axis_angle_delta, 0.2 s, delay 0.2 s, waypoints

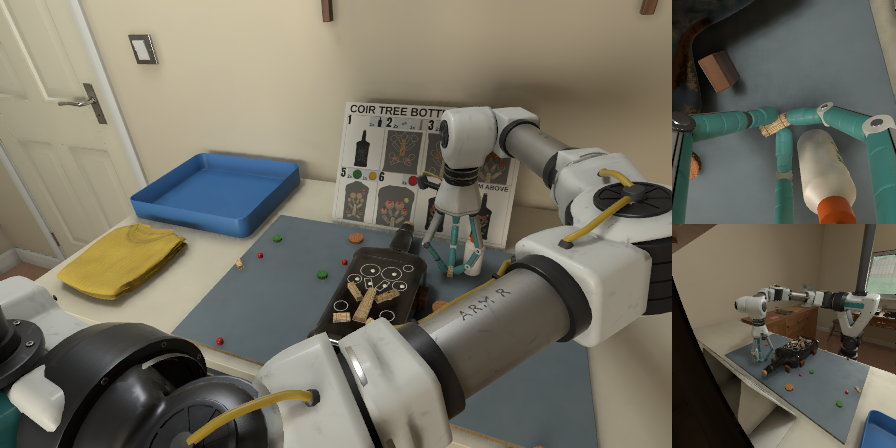R 666 -225 24, 0 0 -100, 67 -75 1, 10, tips 0 -13 199, 8 5 198, -10 6 199. Camera 5 -362 576, 71 44 -55, 48 -87 -7

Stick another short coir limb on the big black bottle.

position: -3.4 2.2 8.1; rotation: 0.38 0.21 0.90 0.8; gripper: 0.0; thumb: 0.0 0.3 0.0; index: -0.2 -0.1 0.0; middle: 0.2 -0.3 -0.1
